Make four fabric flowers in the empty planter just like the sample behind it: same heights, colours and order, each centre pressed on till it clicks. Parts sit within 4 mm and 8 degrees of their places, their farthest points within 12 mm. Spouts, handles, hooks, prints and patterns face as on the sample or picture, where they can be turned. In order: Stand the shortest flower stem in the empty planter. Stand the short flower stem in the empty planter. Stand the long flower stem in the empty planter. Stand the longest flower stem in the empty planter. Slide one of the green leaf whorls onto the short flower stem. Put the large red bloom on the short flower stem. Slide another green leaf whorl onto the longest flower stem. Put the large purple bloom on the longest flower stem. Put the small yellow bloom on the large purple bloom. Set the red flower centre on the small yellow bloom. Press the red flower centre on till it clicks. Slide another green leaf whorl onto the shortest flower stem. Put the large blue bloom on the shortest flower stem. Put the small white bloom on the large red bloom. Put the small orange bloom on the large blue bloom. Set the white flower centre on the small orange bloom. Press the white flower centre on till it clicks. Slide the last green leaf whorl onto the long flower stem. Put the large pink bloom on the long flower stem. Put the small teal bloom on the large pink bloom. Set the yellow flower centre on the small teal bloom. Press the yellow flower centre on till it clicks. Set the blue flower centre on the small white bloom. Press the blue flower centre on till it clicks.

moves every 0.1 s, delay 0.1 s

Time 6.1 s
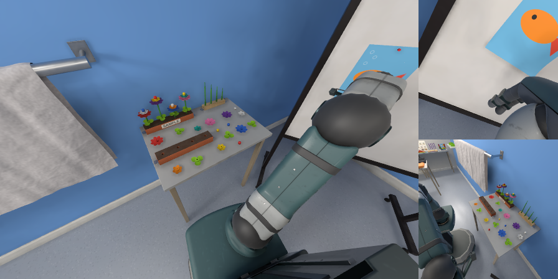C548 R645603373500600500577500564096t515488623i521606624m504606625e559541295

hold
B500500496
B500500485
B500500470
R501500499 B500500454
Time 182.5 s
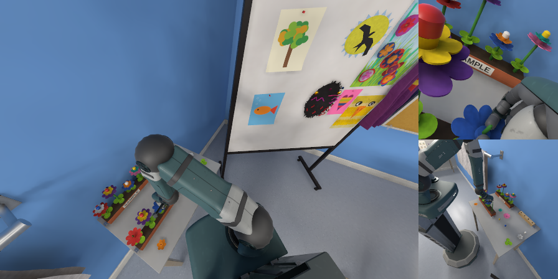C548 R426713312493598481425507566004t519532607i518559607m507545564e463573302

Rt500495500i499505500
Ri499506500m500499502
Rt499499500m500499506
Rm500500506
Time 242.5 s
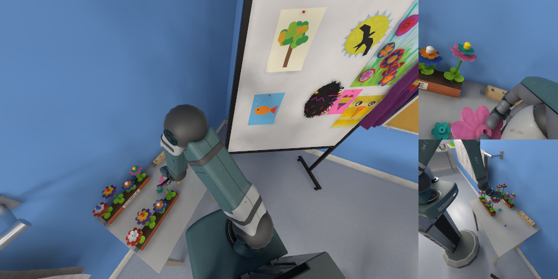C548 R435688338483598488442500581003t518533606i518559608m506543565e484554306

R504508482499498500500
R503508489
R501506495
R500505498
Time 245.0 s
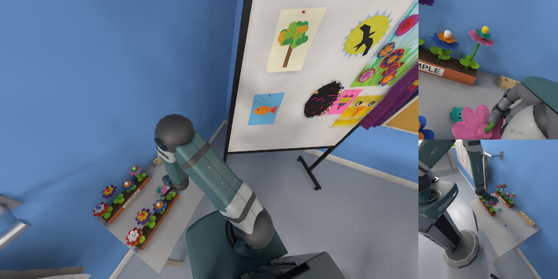C548 R436701331483598486440501580011t518528606i518566608m506543568e476563310

R499480502m500500504
R494472504500499499500m500500503
R484474507499498497500
R472486509499496496500
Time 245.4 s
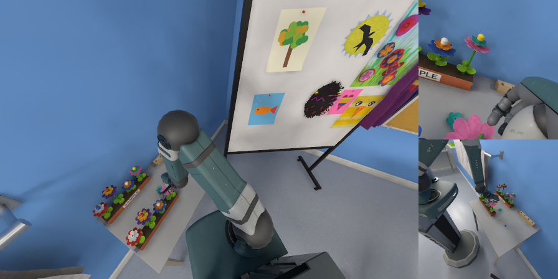C548 R435694332484598486440501580011t518528606i517566608m506543573e480557306

R462505511498494494500
R458522512498492491500
R460535513498491489500
R466542512498490489500
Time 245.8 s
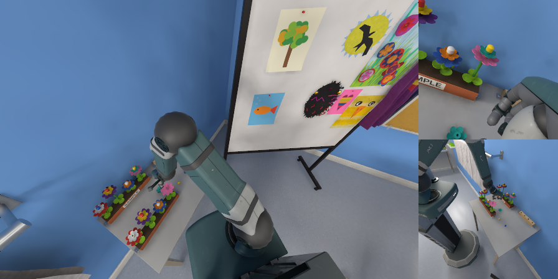C548 R422694336494598483434509574011t518528606i517566608m506543574e476560306

R473547511498490489500
R482551511499490490500
R491553510500491492500
R501553509500493494500
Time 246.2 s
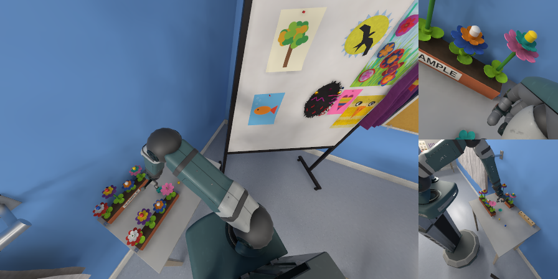C548 R411713341512597480426522564011t518528606i517566608m506543574e465579312

R506544506500496496500
R506531503
R503517502
R502507501
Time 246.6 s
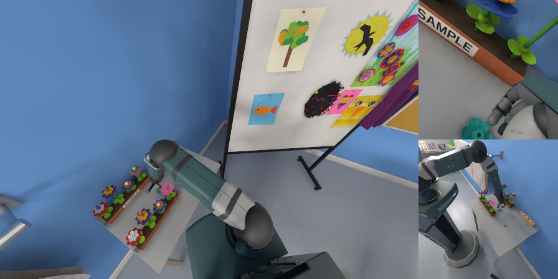C548 R412731343521596481424528559011t518528606i517566608m506543574e461595316

hold
hold
hold
R499504503
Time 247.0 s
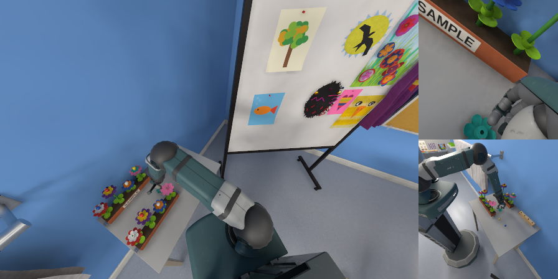C548 R413733344520596481424527559011t518528606i517566608m506543574e460596317

R498507505
R498510505
R498510504
R500510502
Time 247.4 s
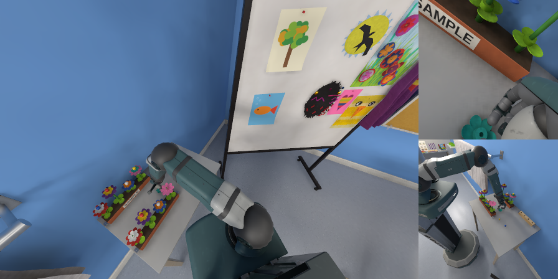C548 R412736345520596481424528559011t518528606i517566608m506543574e460599317

R500508501
R501506500
R500504501
hold
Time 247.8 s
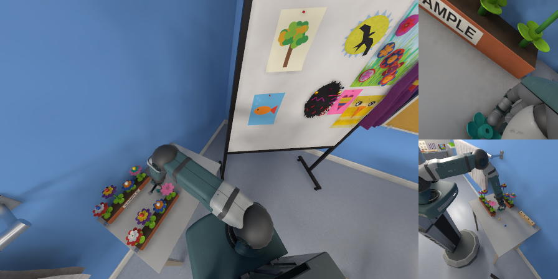C548 R412739346520596481424527559011t518528606i517566608m506543574e460602318

R500502500
hold
hold
Rt500505500i501495500
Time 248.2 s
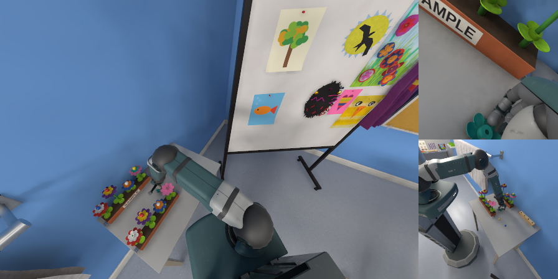C548 R412739346520596481424527559011t518528606i517565608m506543574e460603318

hold
hold
Ri500496500
Rt500497500i499500500
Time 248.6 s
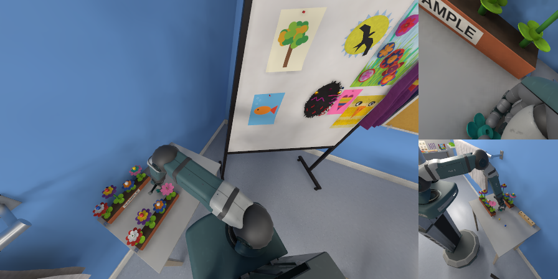C548 R412739346520596481424527559004t518532606i518561607m506543574e460603318

Rt500499499i500498499m500500499
R501500500t500501499m500500497
R501494500i500497499
R500484501500501500500t500503499m500500497
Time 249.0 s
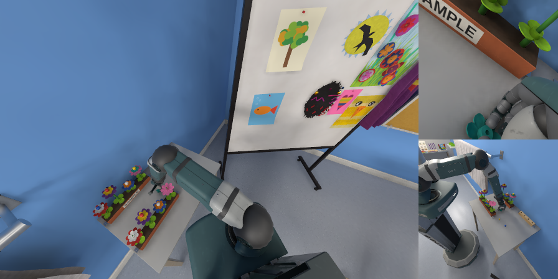C548 R412739346520596481424527559005t517532606i518560607m506544572e460603318

R501469503i500497499m500500497
R503457506500501500500i501496499m500500497
R506449508500502500500m500500497
R510446507m500500497
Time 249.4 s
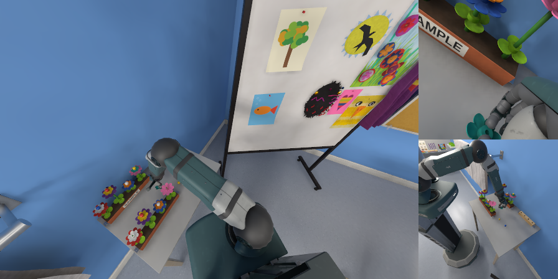C548 R413726347519596481425527560004t518533606i518560608m506544569e462593317

R516446504499503499500m500500497
R522447499499503499500
R529451493
R534456486500502500500
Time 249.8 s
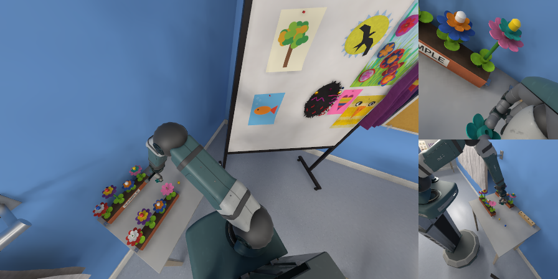C548 R420704348519596480427527563003t518533606i519559608m507544565e470574314

R537464480
R536471477
R529480480
R520489485499500499500
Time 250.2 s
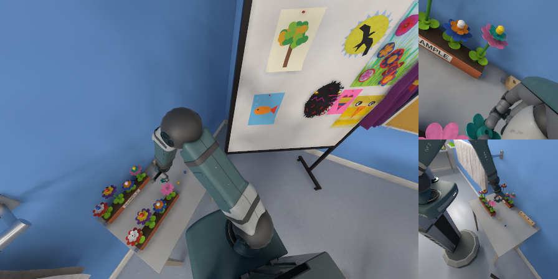C548 R434690340518596480428526564003t518533606i519559608m507544565e481557308

R510496492
hold
hold
hold
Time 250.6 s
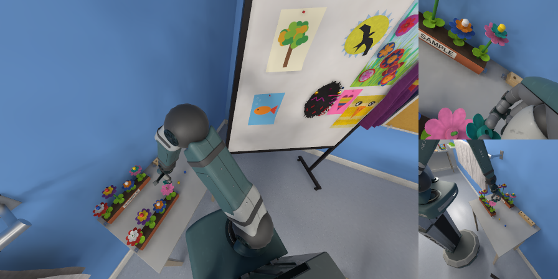C548 R438688337519596480428527564003t518533606i519559608m507544565e485552305

R499501497501499501500
R498501493502498503500
R498502490505497506500
R499502490506498508500
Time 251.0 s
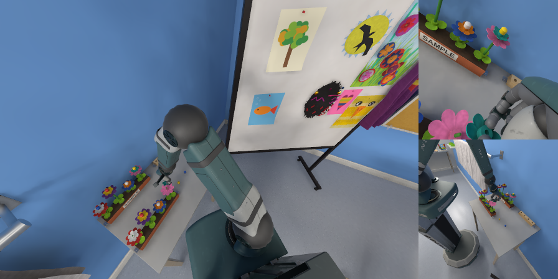C548 R437688335517597482427524564003t518533606i519559608m507544565e485552304

R499502492507498509500
R499502493507498509500
R500503494507498510500
R500504494507499510500
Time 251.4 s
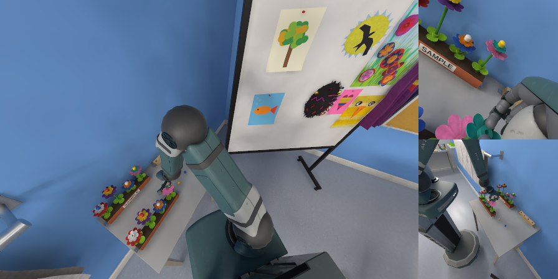C548 R436689333505600492423508563003t518533606i519559608m507544565e484552303

R500505495505499507500
R500506496503499505500
R500506498
R500505499
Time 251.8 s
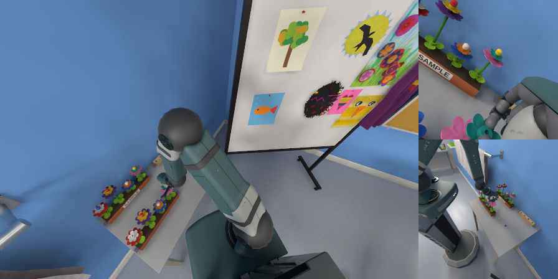C548 R436691331495600499422497562003t518533606i519559608m507544565e482554304

R500504500
R500505500
R500507500
R500509500
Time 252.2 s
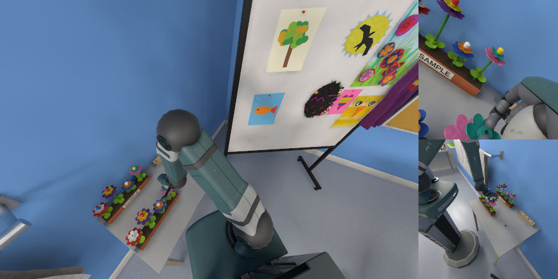C548 R436693331495600499422497562003t518533606i519559608m507544565e480556305

R500511500
R500511500
R500508500
Rt501502500i500496498m500501499
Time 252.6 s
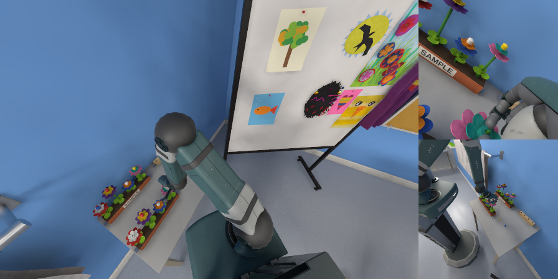C548 R436698331495600499422497562003t518533606i519559608m507544565e477559307

hold
R501500500
hold
hold
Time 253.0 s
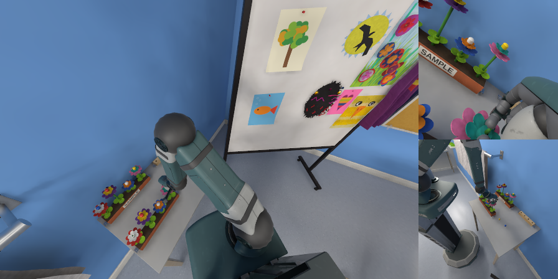C548 R436698331495600499422497562004t518533607i518559608m506545564e477560307

hold
hold
hold
hold
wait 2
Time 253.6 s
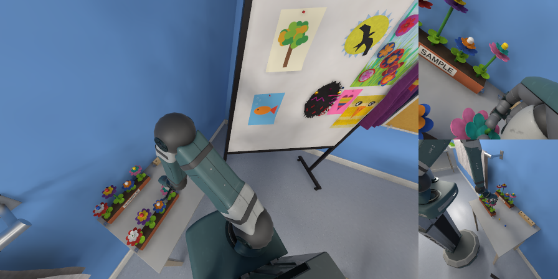C548 R436698331495600499422497562004t518533607i518559608m506545564e477560307

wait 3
Rt500502499
Rt500501500i500499500
Rt500499500i500501500
Rt500496501i500503500
Rt500495501i500505500
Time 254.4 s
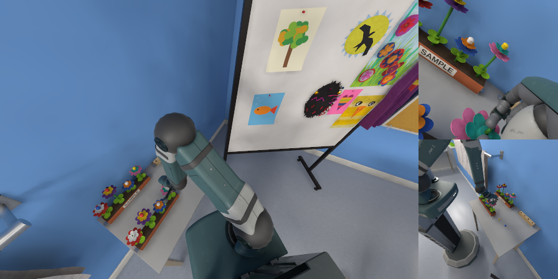C548 R436698331495600499422497562005t518532607i518560608m506545564e477560307

Rt499493500i499508500m500499504
Rm500500506
Ri499506500m500500506
R500500501t499498500m500500506
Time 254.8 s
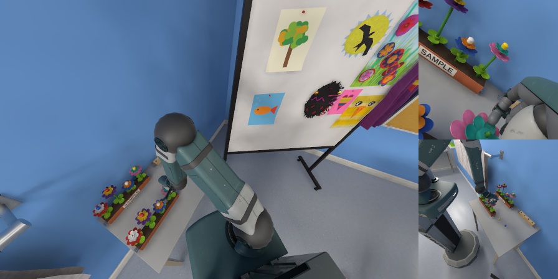C548 R436698331495600499422497562015t518525607i517567607m506544569e477560307

R500495501t499500500i499501500m500499505
R501489501500500500500t500503499i500497499m500499503
R507488508501502500500t501508497i502491497m500500498
R513493517501505501500t501513495i502487495m500500497
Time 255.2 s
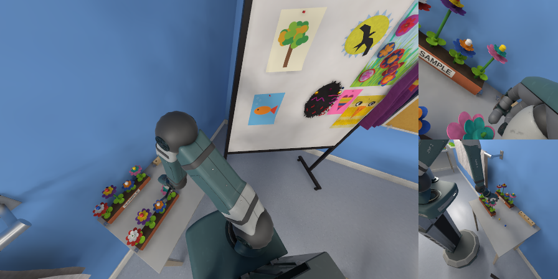C548 R436695332495600499422497562014t517526606i517568607m506543574e478558306

R517507529501508501500t500501500i500500501m500500501
R518521537502510502500t500495502i499506503
R515533538503509502500m500500502
R511541534504507502500m500500501
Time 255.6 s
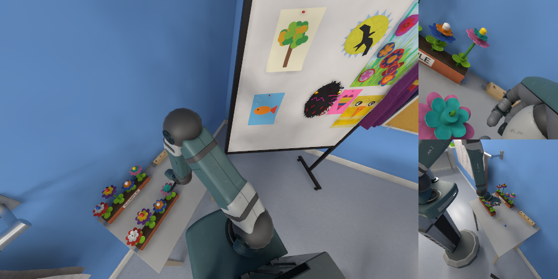C548 R442699343493600502430494571010t517529605i518565607m507543574e481560312

R507548526504504502500
R503551520505502503500
R501552513504501502500
R501550508503501502500
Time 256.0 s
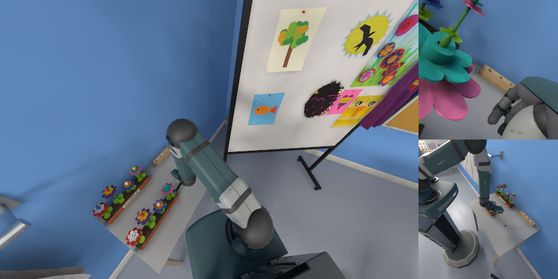C548 R444719353490599508434488574013t518527606i517567608m507543574e476579325

R501539504
R501526502
R500513501
hold
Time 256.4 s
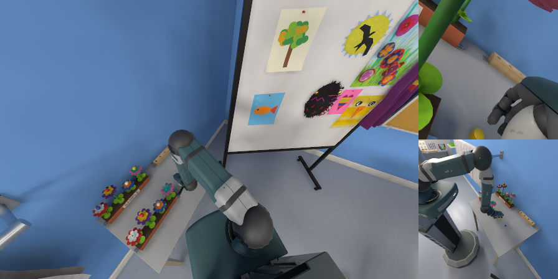C548 R444733355489599510434486574013t518527606i517567608m507543574e472596331

hold
hold
R498502504
R495505509
R495509510
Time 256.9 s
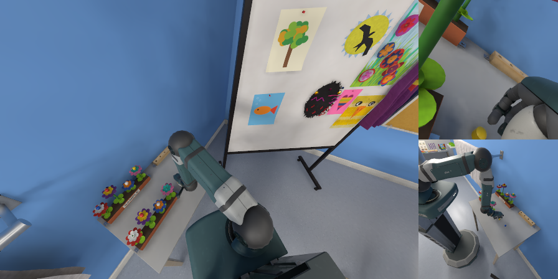C548 R444734356489599510434485574013t518527606i517567608m507543574e472598331

R496511508
R498510504500500500500
R500508502
R500506501
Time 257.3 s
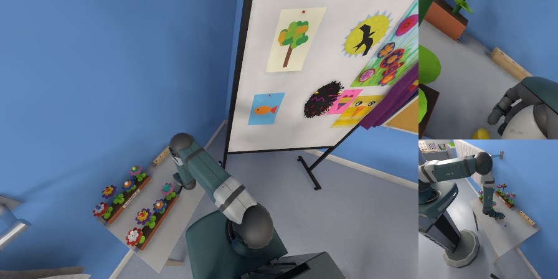C548 R442738359489599510435486574013t518527606i517567608m507543574e472602332

R500505500
hold
hold
hold
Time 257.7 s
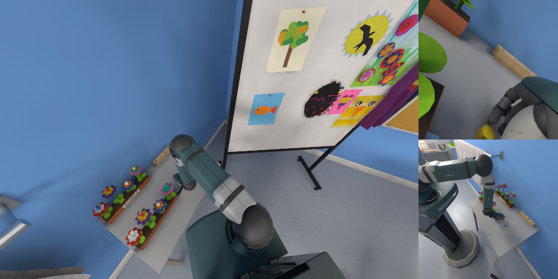C548 R442740359489599510435486574013t518527606i517567608m507543574e472604332

Rt500505500i500495500
hold
Ri500495500
Ri501495500
Ri501495500
